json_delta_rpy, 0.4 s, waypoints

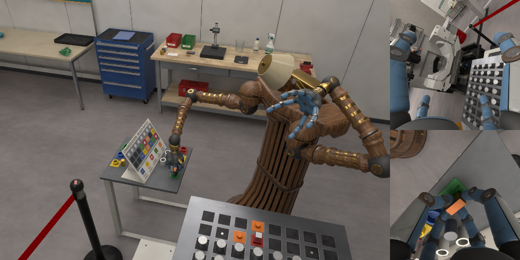R 598 -321 836, 0 0 -100, 77 -64 0, 18, tips 0 -19 180, 32 0 181, 0 18 179, -27 0 181. L 336 337 1656, 95 16 -28, 10 -97 -22, 195, tips 0 110 179, 110 0 179, 0 -110 179, -110 0 179. Base. Camera 1163 1062 2346, -37 -71 -61, -90 44 3

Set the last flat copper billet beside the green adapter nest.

{"right": {"position": {"x": 4.4, "y": -3.0, "z": 26.5}, "rotation": {"roll": 0.1, "pitch": 0.0, "yaw": 0.0}, "grip": 0.00, "thumb": {"thumb_x": 0.0, "thumb_y": 14.1, "thumb_z": -12.3}, "index": {"index_x": -38.1, "index_y": -0.1, "index_z": -21.6}, "middle": {"middle_x": 0.0, "middle_y": -24.1, "middle_z": -17.8}, "ring": {"ring_x": 32.7, "ring_y": 0.5, "ring_z": -21.6}}, "left": {"position": {"x": 0.8, "y": -0.5, "z": 0.0}, "rotation": {"roll": -0.1, "pitch": 0.0, "yaw": 0.0}}, "base": {"forward": -0.1, "left": 0.1, "turn_left": 0.0}}
